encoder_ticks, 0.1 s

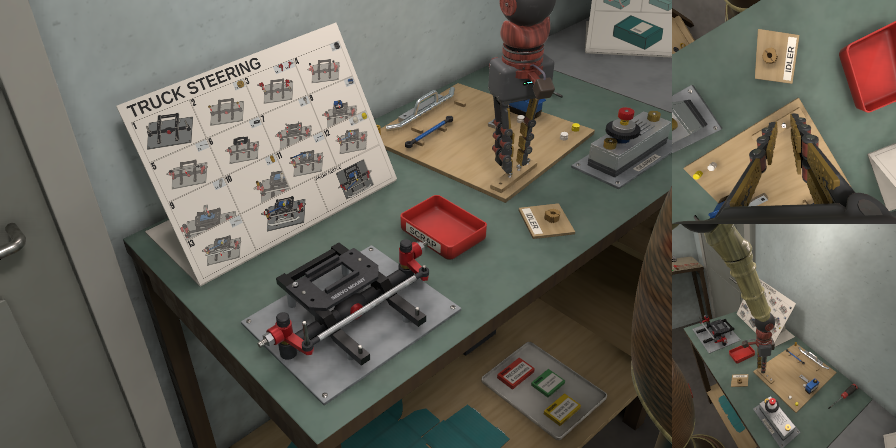R joints 3 23 44 92 1 21 15, 524 -22 947, -1 0 -100, 32 95 0, 21. Torso joints 415. Base. Camera -200 773 1621, 68 -40 -61, -55 -83 -7
2080,2309,2553,3099,2056,2282,2219,21,415,0,0,2048

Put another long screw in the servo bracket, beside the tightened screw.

2081,2326,2561,3090,2056,2263,2217,21,415,0,0,2048
